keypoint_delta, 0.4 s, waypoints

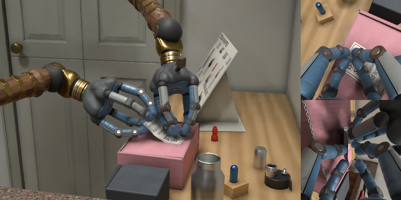R -11 371 997, 90 35 -28, 2 -66 -75, 31, tips 0 -25 178, 25 0 178, 0 26 178, -24 0 178. L 75 390 983, 9 82 -57, -60 -41 -68, 12, tips 0 15 179, 15 0 179, 0 -16 180, -17 0 180. Base. Camera 494, 0 30 95, 100 0 0

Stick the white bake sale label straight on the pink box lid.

R504504512499491483496507502t500508501i493500501m500493501r508500501 L500503500497497496504503505t500500500i500500500m501493503r497500502 B500500500
